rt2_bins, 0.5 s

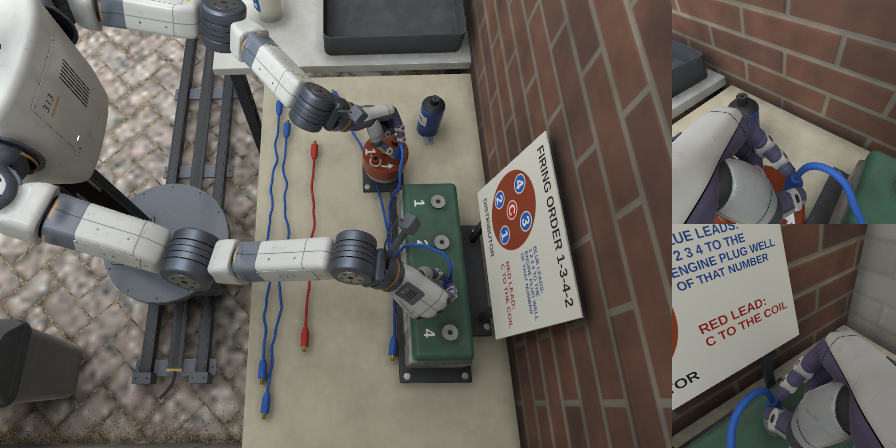R 843 -333 177, 53 36 -77, 58 -81 2, 1, tips 17 35 124, 16 56 125, 6 45 63, -10 43 56, -22 41 51. L 766 -34 163, 49 -40 -78, -64 -77 0, 5, tips 17 -31 124, 17 -56 125, 7 -46 62, -10 -43 56, -22 -42 51. Base. Camera 666 -543 1031, -3 36 -93, 100 0 -3

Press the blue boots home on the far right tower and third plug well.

0 123 128 127 128 126 128 255 128 128 128 128 128 128 128 128 128 128 128 128 128 128 128 122 129 127 127 126 128 255 128 128 128 128 128 128 128 128 128 128 128 128 128 128 128 128 128 128
